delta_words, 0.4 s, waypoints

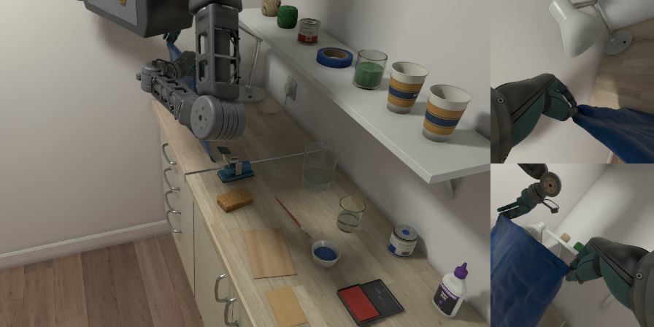R -121 587 1333, 43 70 57, 34 -71 62, 0, tips 15 42 126, 21 53 126, 4 48 126, -12 47 122. L -255 599 1663, -34 94 -4, -19 -11 -98, 0, tips 17 -47 123, 21 -63 124, 4 -51 125, -13 -53 121. Base. Camera 958, 3 57 82, 100 -6 0

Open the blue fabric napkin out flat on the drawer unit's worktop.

R left 99 down 87 near 39 tipnear 17 ccw 10 tipleft 12t501517494i500488496m500495497r500500500 L left 93 down 82 near 34 tipnear 4 ccw 7 tipleft 5t499497499i500501500m501501499r500500500
